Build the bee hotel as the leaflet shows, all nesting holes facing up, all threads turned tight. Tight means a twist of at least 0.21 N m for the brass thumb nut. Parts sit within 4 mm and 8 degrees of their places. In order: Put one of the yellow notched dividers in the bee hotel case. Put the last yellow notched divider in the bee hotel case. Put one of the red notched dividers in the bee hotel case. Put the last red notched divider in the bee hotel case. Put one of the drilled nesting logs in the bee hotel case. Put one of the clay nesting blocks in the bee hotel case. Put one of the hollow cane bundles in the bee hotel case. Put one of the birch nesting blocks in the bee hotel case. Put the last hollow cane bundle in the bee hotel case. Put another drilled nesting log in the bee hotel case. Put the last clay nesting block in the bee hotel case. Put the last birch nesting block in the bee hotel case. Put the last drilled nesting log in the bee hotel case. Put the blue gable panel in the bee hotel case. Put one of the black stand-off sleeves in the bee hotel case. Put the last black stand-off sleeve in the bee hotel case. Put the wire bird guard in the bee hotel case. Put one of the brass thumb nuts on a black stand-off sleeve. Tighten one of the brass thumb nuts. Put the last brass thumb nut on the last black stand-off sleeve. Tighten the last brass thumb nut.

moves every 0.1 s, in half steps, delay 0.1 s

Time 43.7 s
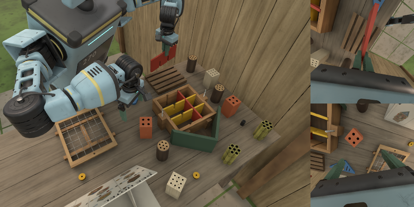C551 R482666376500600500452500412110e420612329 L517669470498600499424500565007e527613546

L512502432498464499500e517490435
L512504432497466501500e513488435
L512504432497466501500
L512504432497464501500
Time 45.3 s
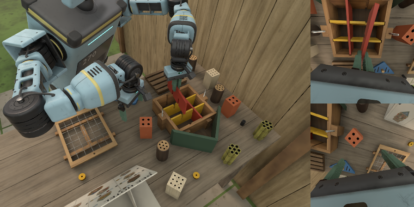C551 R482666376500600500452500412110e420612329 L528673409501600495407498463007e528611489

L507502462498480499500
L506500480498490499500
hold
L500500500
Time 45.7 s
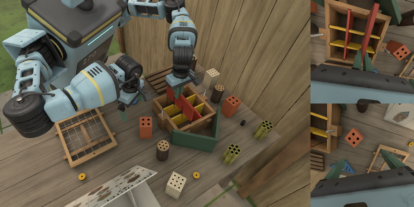C551 R482666376500600500452500412110e420612329 L530673401502600494414498449007e525612481

hold
hold
L502502501
L502506501
L502508501502500501500
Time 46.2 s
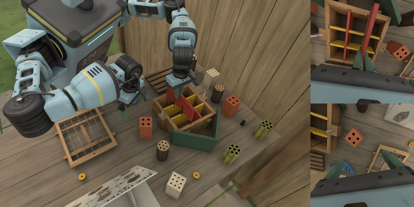C551 R482666376500600500452500412110e420612329 L530673401502600494414498449007e525613481

L502510501
L500510500
L500512500
L499514502
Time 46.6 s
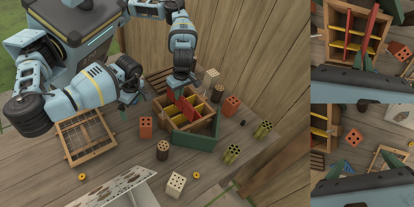C551 R482666376500600500452500412110e420612329 L530676401501600495414498449007e525614480

L498516503
L499518502
L500520500
L501526498505500503500
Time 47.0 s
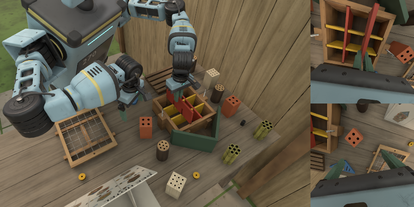C551 R482666376500600500452500412110e420612329 L530679401501600494414498449007e525616481

L503534495512500507500
L503538495e489518469
L502538497503500502500
L500540500
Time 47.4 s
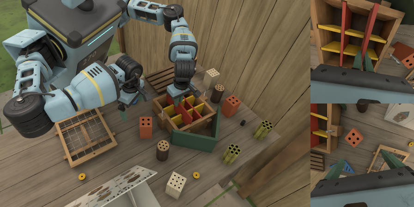C551 R482666376500600500452500412110e420612329 L530687400498600500414498449007e524620476

L500546500
L500542500
L500530500
L500514500
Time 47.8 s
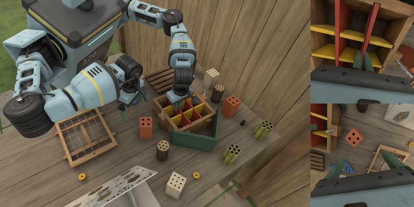C551 R482666376500600500452500412110e420612329 L530696400497600500414498449007e523625475

L500504500
hold
hold
L500502500500500500513
hold
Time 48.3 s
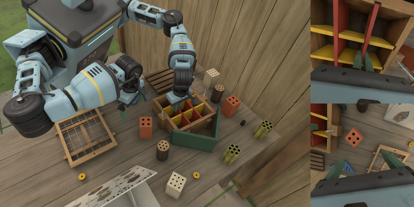C551 R482666376500600500452500412110e420612329 L530697400498600500414498449007e523626475

hold
hold
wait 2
L500474500
L502448504500500500506
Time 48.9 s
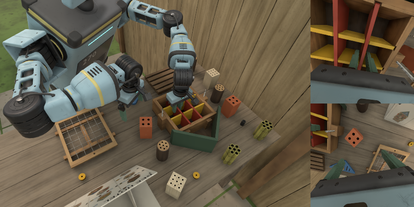C551 R482666376500600500452500412110e420612329 L530697400498600500414498449020e523626475

L508436521e511458524
L512440545500498500508e521456546
L522458573e530464573
L530482595500498500507
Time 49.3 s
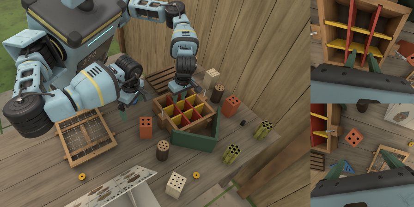C551 R482666376500600500452500412110e420612329 L532684407498600500415498448034e526618481

L534494604
L534498604502498501507
L532500603502498501500
L532500603500498500507e508492600
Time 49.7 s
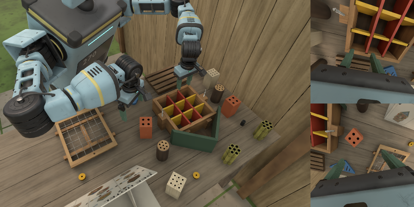C551 R482666376500600500452500412110e420612329 L540682430498600500415498447048e532616503

L533500606500498500500
L531500605502498501507
L534502604502496501500
L534500604500496500507e484500594
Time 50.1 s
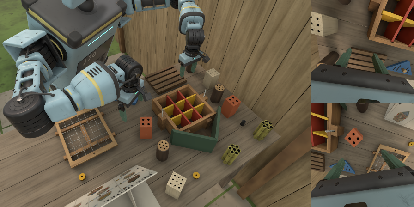C551 R482666376500600500452500412110e420612329 L547682453498600500416498445062e533616525

L532500603
L532498603502498501507
L532502603502498501500
L531500600500498500504
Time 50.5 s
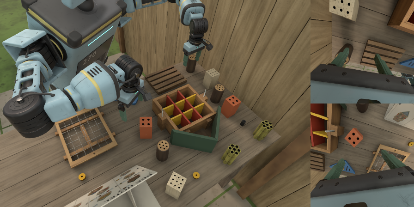C551 R482666376500600500452500412110e420612329 L554682476498600500417498444076e529617545

L524500582e473504558
L519500559e480496535
L510500530e490498515
L504500509e498498503
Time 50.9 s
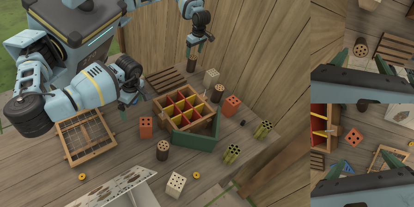C551 R482665376501600500452500412110e420612329 L559682492498600499418498443080e523618558

Le501502498
hold
R500496500500500500500 L500496500500498500500
L500500500
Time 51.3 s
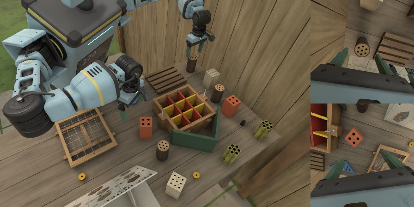C551 R482666376500600500452500412110e420611329 L559682492498600499418498443080e522618559

L501504498
L500520500501502498500
L499538502
L499546502499502497500
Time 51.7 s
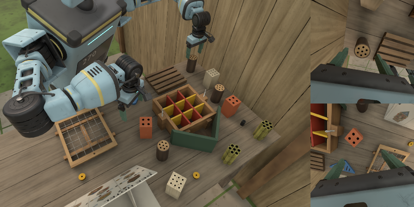C551 R482666376500600500452500412110e420611329 L559685492499600500418499443080e523619558

L500542500
L500524500
hold
L500500500
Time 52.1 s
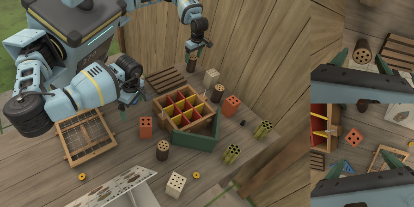C551 R482666376500600500452500412110e420611329 L559692492500600500417500444080e523622558

L500500500500500500465
hold
hold
hold
hold
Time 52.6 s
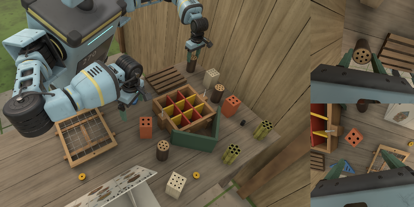C551 R482666376500600500452500412110e420611329 L559692492500600500417499444053e523622558

hold
hold
L500500500500500500490
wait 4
L498476499500506500500
L494452494500514500500
R500500500 L484444480500524500500
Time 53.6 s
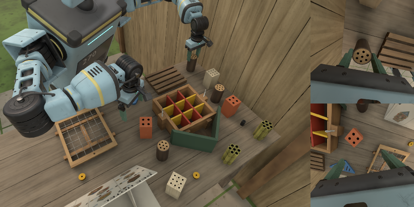C551 R482666376500600500452500412110e420611329 L559689492500600500416500446053e523621558

L472446466502534501500
L464452456502538501500e511474479
L457456449500538500500
L454460445500538500500
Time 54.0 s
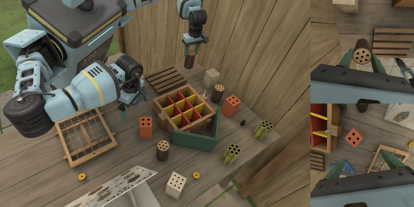C551 R482666376500600500452500412110e420612329 L552678484499600500405500469053e524617556

L454460445500536500500
L453464444500536500500
L454464442500538500500e512472458
L454464442500538500500
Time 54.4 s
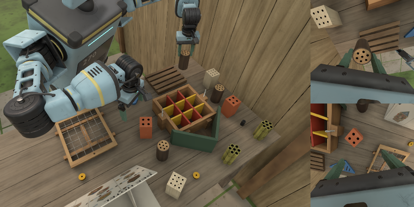C551 R482666376500600500452500412110e420612329 L542669472500600500400500498053e527613548

L454466445500536500500
L463472458500530500500
L474478470500522500500
L486488484
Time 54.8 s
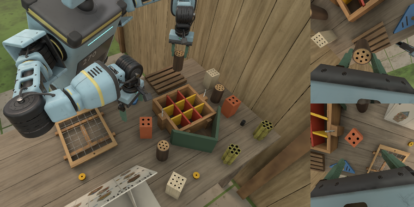C551 R482666376500600500452500412110e420612329 L533663461500600500403500523053e529608539

L494496494
hold
hold
hold
B501502494
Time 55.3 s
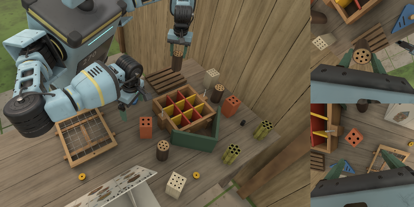C551 R482666376500600500452500412110e420612329 L532662460500600500403500525053e529607536

B504505484
B506509472
B509513461
L503500499 B511516451
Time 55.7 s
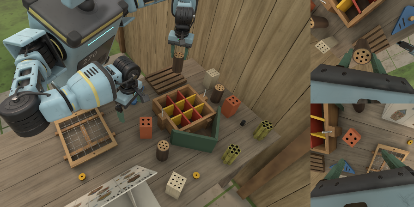C551 R480665374500600500449500414110e416612330 L533662456500600500404500528053e535607532

B513518443
B515520436
B517522430
B518523425
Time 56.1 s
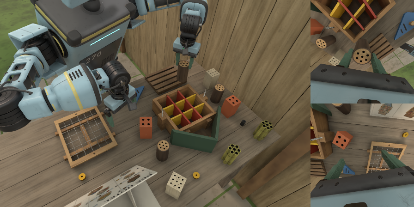C551 R473666367500600500436500423110e401612334 L538662441500600500409500543053e552607513

B518524423
B518524423
B518524424
B517523428
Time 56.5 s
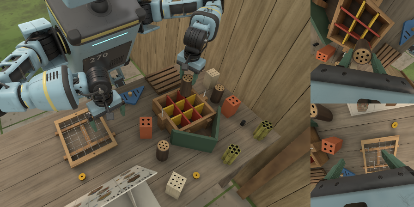C551 R458666359500600500419500442110e382612344 L540662413500600500424500564053e571607483

B516521433
B514519439
B512517446
B510514456
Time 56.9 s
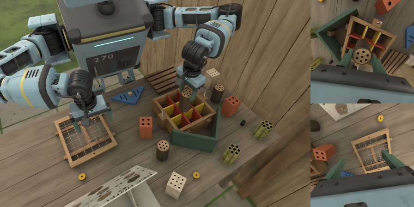C551 R446666355500600500408500460110e368612356 L537662391500600500439500579053e581607453

B508511466
B505507477
B502503489
hold
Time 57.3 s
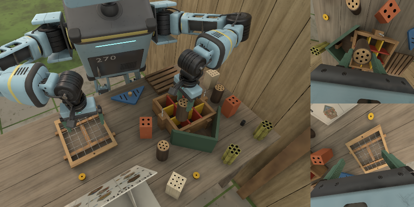C551 R439666354500600500405500470110e361612364 L533662380500600500447500585053e584607437

hold
hold
hold
hold
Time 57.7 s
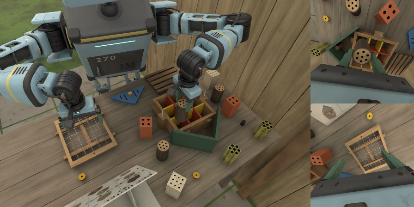C551 R438666354500600500404500471110e361612364 L532662379500600500448500585053e584607436

L502498501499500502500
hold
hold
hold
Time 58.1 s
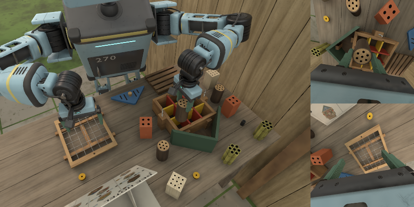C551 R438666354500600500404500471110e361612364 L533662380499600500448500585053e585607437

L501500503501500503500
hold
hold
hold
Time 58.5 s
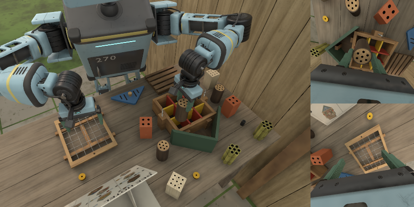C551 R438666354500600500404500471110e361612364 L533662380498600500448499585053e585608437

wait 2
L503518499501502498500
L504536498
L502540497
L501534498
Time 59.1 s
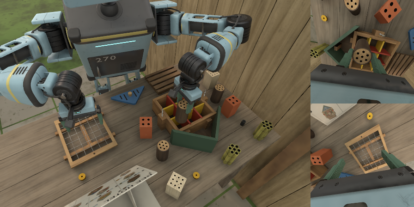C551 R438666354500600500404500471110e361612364 L533666380499600500449499586053e585609437

L500532500
L500534500
L500542500
L500552500e500518496
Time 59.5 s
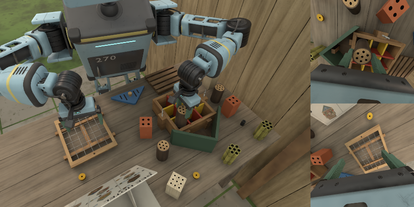C551 R438666354500600500404500471110e361612364 L533673379499600500449499586053e585613436

L500554500e499514494
L499552502
L500544500
L500532500
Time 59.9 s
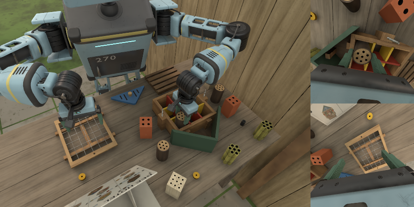C551 R438666354500600500404500471110e361612364 L533685379499600500449499586053e585617435

L500514500
hold
L500500500
hold
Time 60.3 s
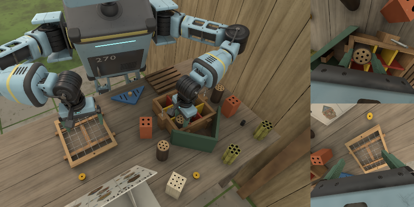C551 R438666354500600500404500471110e361612364 L533690380499600500449499586053e585619434

L500500500498502499510
L500500500498502499509
L500500500500500500500
hold
hold
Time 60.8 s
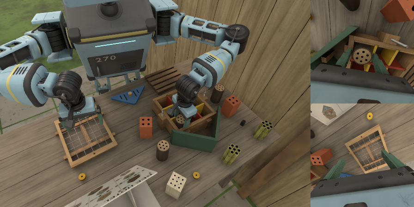C551 R438666354500600500404500471110e361612364 L533690380499600500449500586062e585619435

hold
L500476500
L496450502500502500504
L480442513500512500500
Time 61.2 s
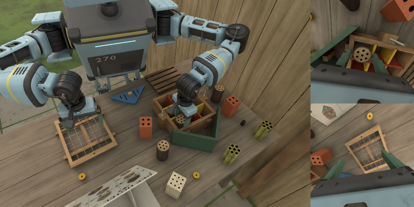C551 R438666354500600500404500471110e361612364 L533686379499600500449500586064e586619435

L459450528500522500504
L433470538500528500500e484478480
L417490538500530500504e473480464
L407504517502530501500
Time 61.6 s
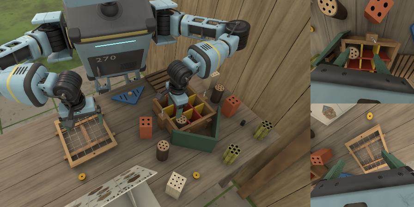C551 R438666354500600500404500471110e361612364 L525677385499600499462500593070e584614434

L404512491502532501504
L407518467500532500500
L417518455500528500500
L435516457500522500500e438504444
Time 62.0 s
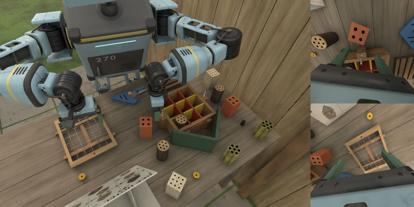C551 R438666354500600500404500471110e361612364 L502680383499600500488500599078e572613419

L456512465500516500500
L477504481
L494502494499502502503
hold
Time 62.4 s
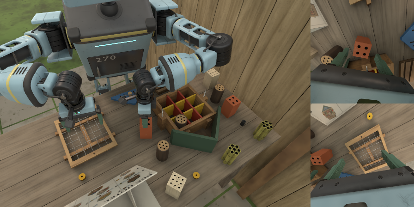C551 R438666354500600500404500471110e361612364 L493682377499600501497499600078e562614410

hold
hold
hold
L500520500
L501542498501498498500
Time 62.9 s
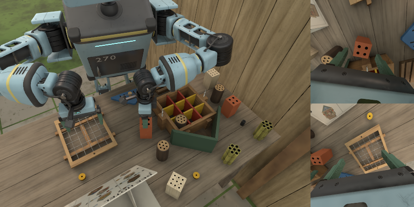C551 R438666354500600500404500471110e361612364 L494682377499600500497500600081e563615410

L501548498
L501540498
L500524500
hold
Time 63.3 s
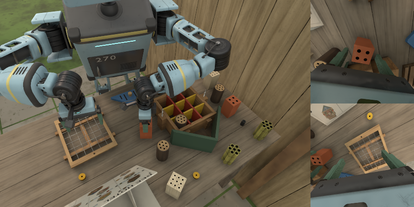C551 R438666354500600500404500471110e361612364 L494691376499600501497499600081e562620409

hold
L500500500500500500465
hold
hold
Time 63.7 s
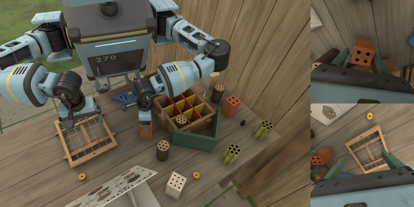C551 R438666354500600500404500471110e361612364 L494692376500600501497499600069e562620409

hold
hold
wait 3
L500472500500498500500
L502442501500494500500e501462506
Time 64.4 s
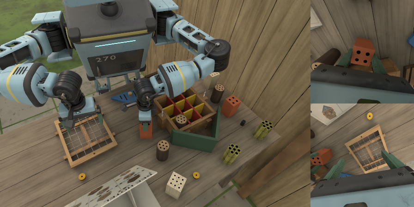C551 R438666354500600500404500471110e361612364 L494692376500600501497499600055e562620409

L503414499500490500500
L506398499500486500500
L512392496500484500500
L520398494500482500500e509448523
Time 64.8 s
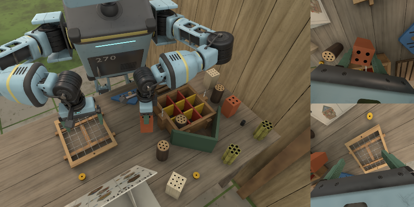C551 R438666354500600500404500471110e361612364 L495675376499600501489499599055e563611411

L535406489498480499500e515450528
L550416484498482499500e524462534
L571444481500482500500e533480537
L589472483500482500500
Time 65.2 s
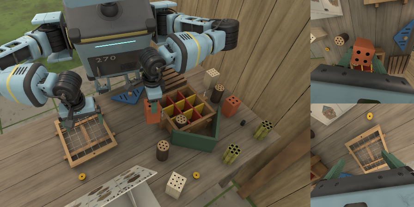C551 R438666354500600500404500471110e361612364 L502655374500600501476499597055e566601417

L598496495500482500500
L599512512500484500500
L594520531500484500500e557522564
L589524542500484500500e554518572
